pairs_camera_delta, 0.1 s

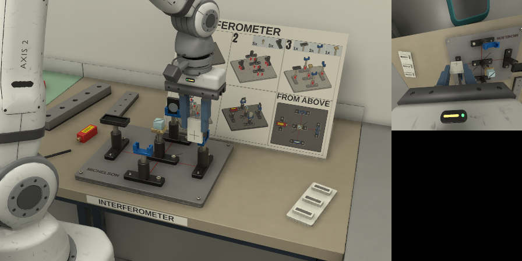R -1 -14 1044, 0 86 50, -92 -20 34, 31. Base. Camera 670, 1 -87 -50

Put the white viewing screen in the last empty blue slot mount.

position x=-58 y=-6 z=+2 rotation rx=+0.0 ry=-2.5 rz=-0.6 grip=-8
